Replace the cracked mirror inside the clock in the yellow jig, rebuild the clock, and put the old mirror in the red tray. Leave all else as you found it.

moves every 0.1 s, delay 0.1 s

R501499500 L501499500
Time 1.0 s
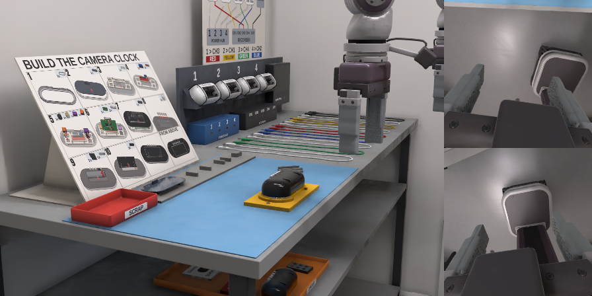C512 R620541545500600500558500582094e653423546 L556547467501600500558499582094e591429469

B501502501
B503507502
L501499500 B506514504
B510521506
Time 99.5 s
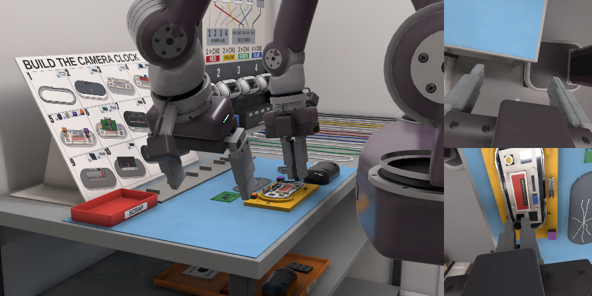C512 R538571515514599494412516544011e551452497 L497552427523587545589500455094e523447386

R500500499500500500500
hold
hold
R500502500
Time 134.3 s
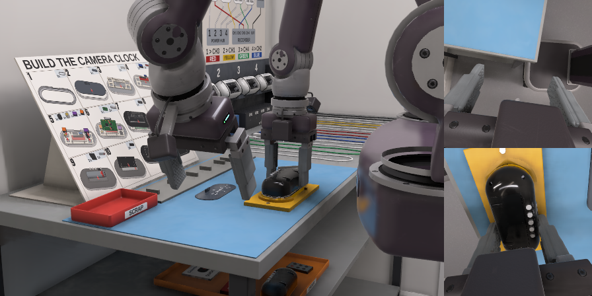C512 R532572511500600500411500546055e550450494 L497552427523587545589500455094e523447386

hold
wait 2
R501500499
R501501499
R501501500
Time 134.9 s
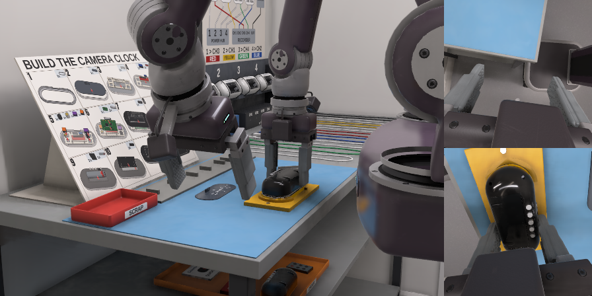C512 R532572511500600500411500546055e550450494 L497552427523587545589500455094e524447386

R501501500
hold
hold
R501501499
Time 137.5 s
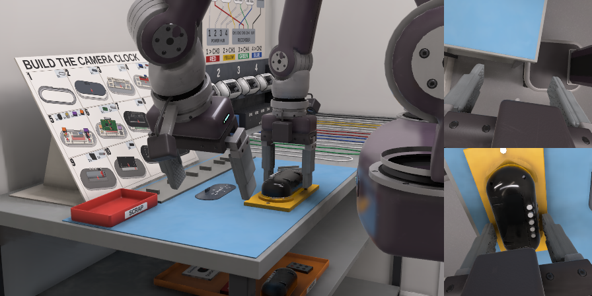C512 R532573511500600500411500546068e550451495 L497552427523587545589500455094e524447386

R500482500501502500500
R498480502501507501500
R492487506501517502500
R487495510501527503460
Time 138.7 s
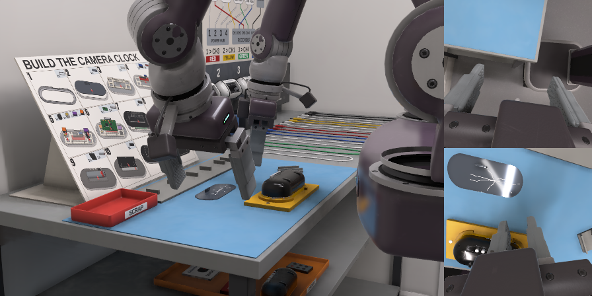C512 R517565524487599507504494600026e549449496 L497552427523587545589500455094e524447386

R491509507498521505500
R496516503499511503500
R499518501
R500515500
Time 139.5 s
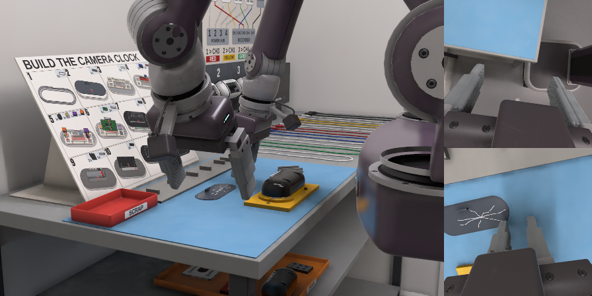C512 R511573529482598509545500589026e545456501 L497552427523587545589500455094e524447386

hold
R500493499
R499487498
R492487494
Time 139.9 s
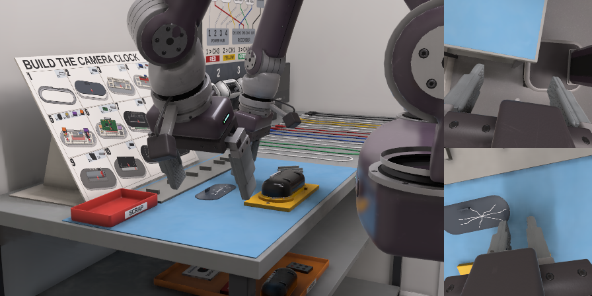C512 R510572528482598509545500589026e545456500 L497552427523587545589500455094e524447386

R484491488500499500500
R472495479500498500500
R464498473500498500500
R465502475500498501500
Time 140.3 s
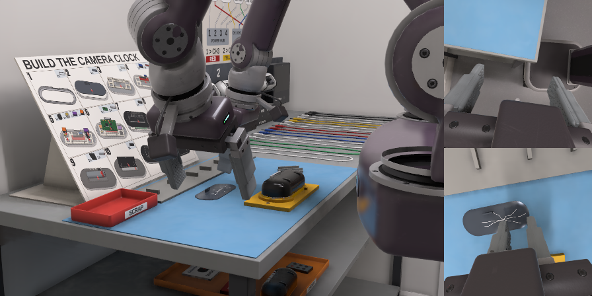C512 R502569522482598509543499590026e542454496 L497552427523587544589500455094e524447386

R473505480500498501500
R486509488
R495511495
R500508499
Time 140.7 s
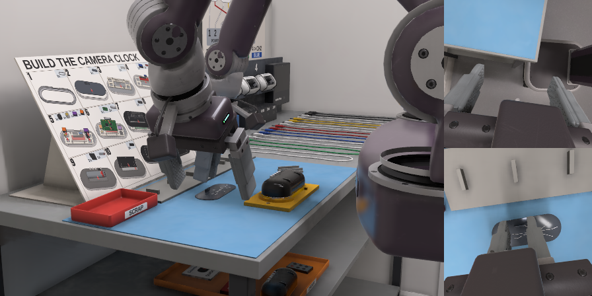C512 R492572516482598509542499591026e535457492 L497552427523587545589500455094e524447386

hold
hold
hold
R501502500500500500496
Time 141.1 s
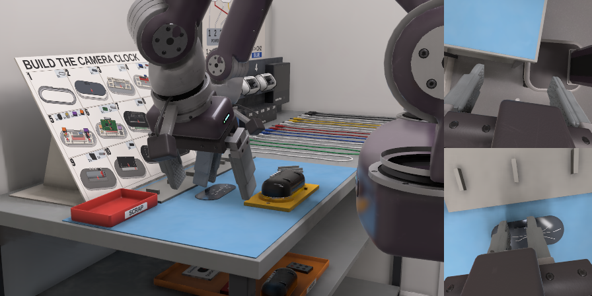C512 R492573516481598509542500591026e534458492 L497552427523587545589500455094e524447386

R501505500
R501507500
R501506499
R501503499
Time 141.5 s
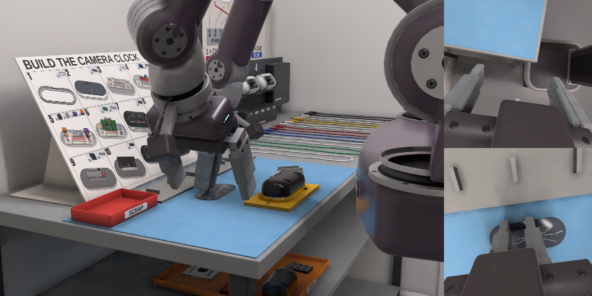C512 R492576516481598509542500591022e533460493 L497552427523587545589500455094e524447386

R500501500500500500488
hold
hold
hold
R501498499500500501493
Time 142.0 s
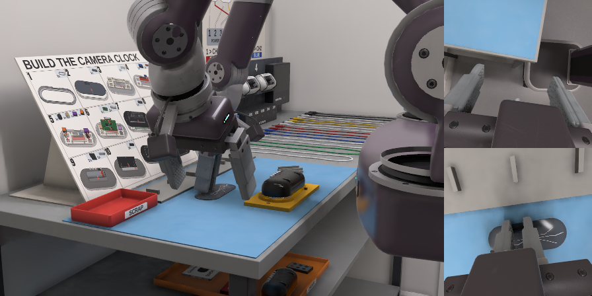C512 R492576516482598509542500591017e532461493 L497552427523587545589500455094e524447386

R501492499
R500485499
R497480497
R491479492
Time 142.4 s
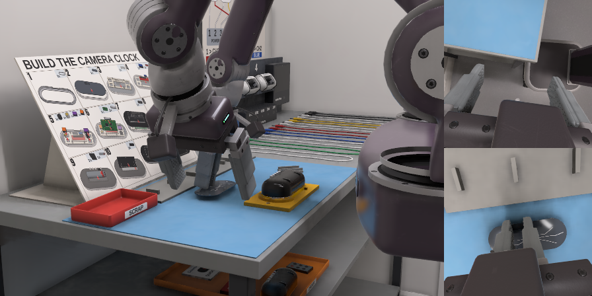C512 R492574516481598509542500591017e534459492 L497552427523587545589500455094e524447386

R479486482
R467495472500501500500
R458499464
R452499460499501500500
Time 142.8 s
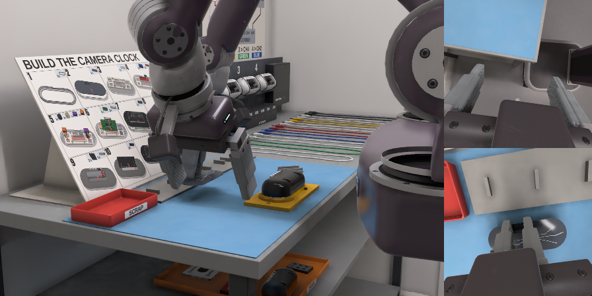C512 R483568509481598509542499591017e532457487 L498552427523587544589500455094e524447386

R449499457
R450500458499501501500
R455500462
R462500468500501501500
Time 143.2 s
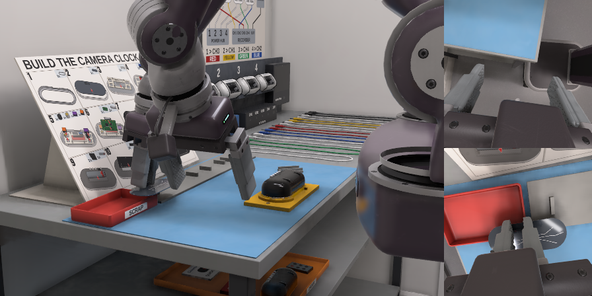C512 R462568493482598509544499590017e521464477 L497552427523587545589500455094e524447386

R475500478
R486501487
R494500494
hold
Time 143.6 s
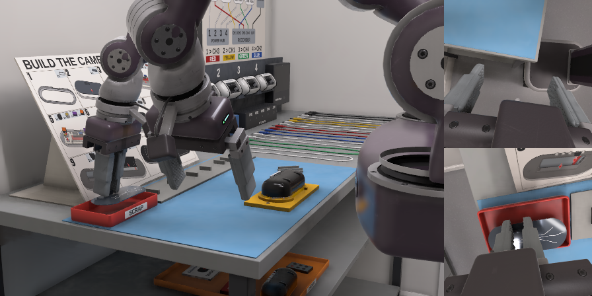C512 R450568483482598510545499589017e515471471 L497552427523587545589500455094e524447386

hold
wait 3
R501499501
hold
hold
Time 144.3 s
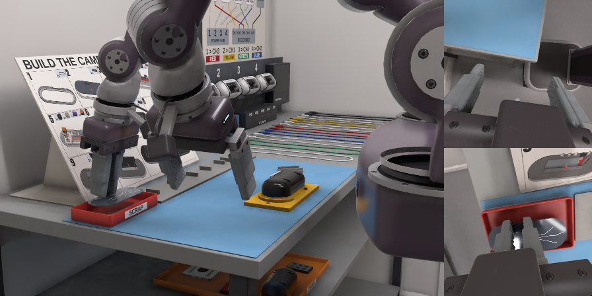C512 R449568483482598510545500589017e515472471 L497552427523587545589500455094e524447386

hold
R501505501
R501512503500501501500
R500515504
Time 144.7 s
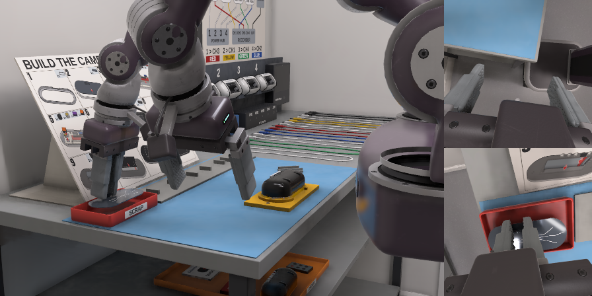C512 R449570483482598510545500589017e515472471 L497552427523587545589500455094e524447386

R500514503
R500509501
R501505500
R501501500
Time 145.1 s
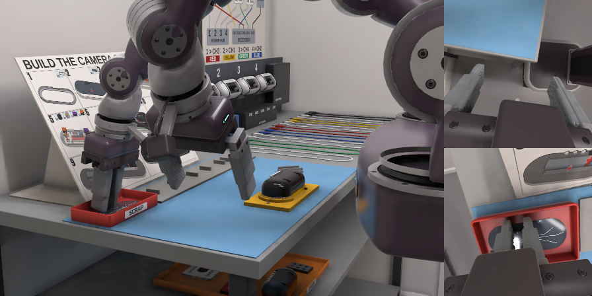C512 R449575484481598510546500589017e513476472 L497552427523587545589500455094e524447386

R501501500499500500500
hold
hold
R501501500500500500515
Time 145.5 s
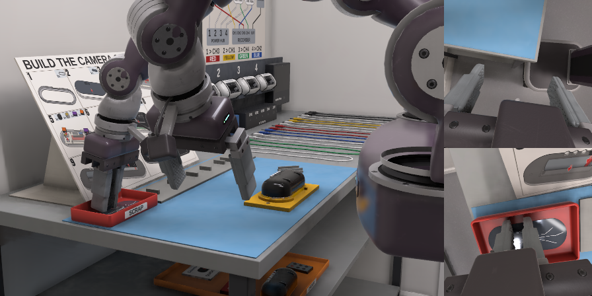C512 R449575484481598510546500589017e513476472 L497552427523587545589500455094e524447386

R501501500500500500505
R501499500
R501494500
R501486500
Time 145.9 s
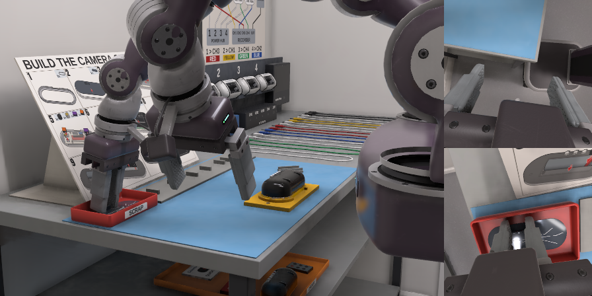C512 R449575484482598510546500589022e513476472 L497552427523587545589500455094e524447386

R502474499
R506465497500500500540
R516461492500500500540
R525461488500500500540
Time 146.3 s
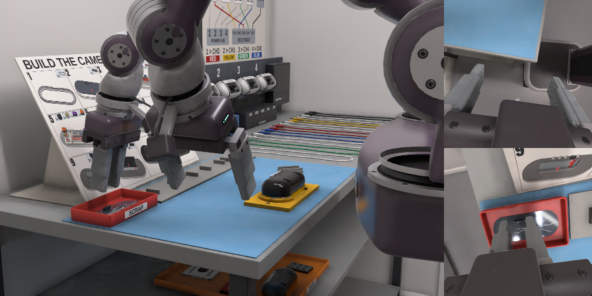C512 R451564484481598510546500589040e516470471 L497552427523586545589500455094e524447386

R530464486500500499515
R530470486
R523478489
R515487493
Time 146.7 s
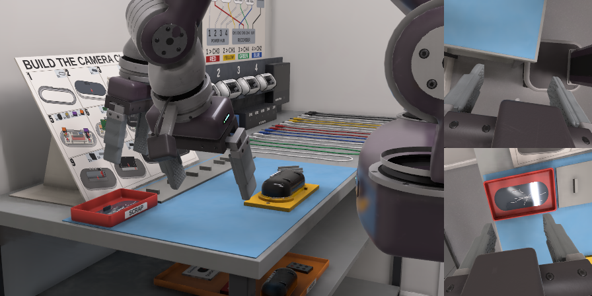C512 R462550478481598510546500589070e527455468 L497552427523586545589500454094e524447386

R508494497
hold
hold
R501499500
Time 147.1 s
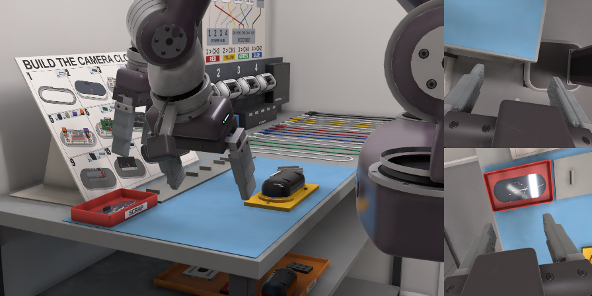C512 R465548476481598510546500589070e531451467 L497552427523587545589500455094e524447386

hold
hold
hold
hold
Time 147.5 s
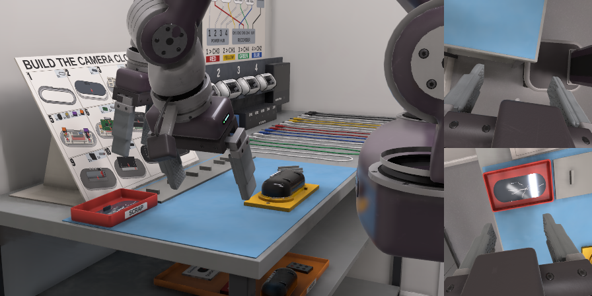C512 R465548476482598510546500589070e531451467 L497552427523587545589500455094e524447386

hold
hold
hold
hold
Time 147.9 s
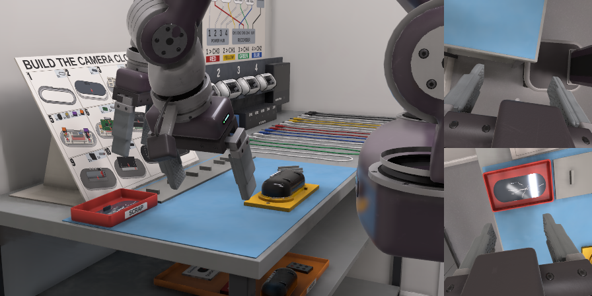C512 R465548476482598510546500589070e531451467 L497552427523587545589500455094e524447386

done
